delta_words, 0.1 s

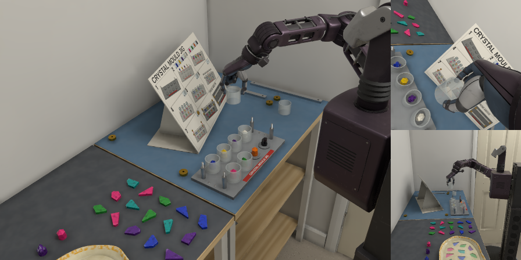R 87 554 1009, 0 100 0, -98 0 18, 28, tips 12 12 104, 12 66 105, 5 37 53, -9 36 47, -18 35 43. Base. Camera 759, -3 57 82, 100 6 0

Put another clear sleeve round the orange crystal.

R right 28 down 6 near 40 ccw 7 close 15t501510499i502490499m500500500r500500500l500500500
